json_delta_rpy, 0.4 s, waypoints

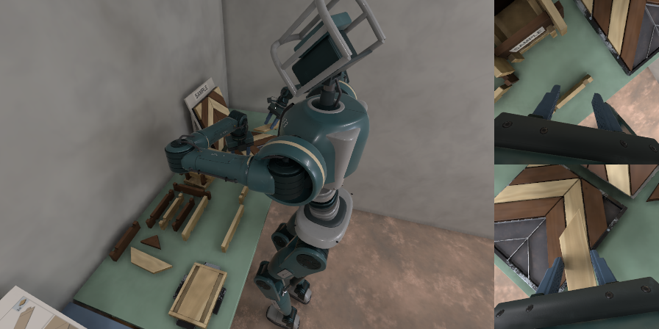R 418 -505 91, 32 40 -86, 87 -48 10, 47. L 358 -70 172, 5 -15 -99, -69 -72 8, 55. Base. Camera -86 659 837, 38 -67 -64, -88 -48 -2

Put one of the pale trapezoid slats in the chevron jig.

{"right": {"position": {"x": -0.2, "y": -0.2, "z": 0.1}, "rotation": {"roll": -0.1, "pitch": 0.1, "yaw": -0.1}, "grip": 0.35}, "left": {"position": {"x": -0.2, "y": -0.2, "z": 0.1}}, "base": {"forward": -6.7, "left": 57.7, "turn_left": -2.5}}
